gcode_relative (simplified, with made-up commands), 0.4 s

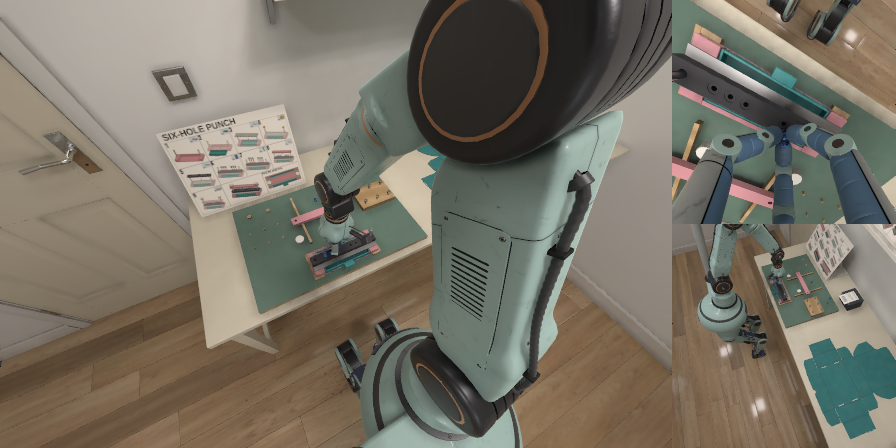R 331 37 879, 0 1 -100, 1 100 1, 6, tips 0 -10 146, 10 5 146, -9 5 146. Base. Head -26 56. Camera 39 178 1469, 51 -25 -83, -44 -90 0

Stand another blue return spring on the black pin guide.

G91 G1 X-0.1 Y-2.1 Z-8.4 A0.0 B0.0 C0.0 S0.0
M100 (middle) -0.1 1.0 0.3
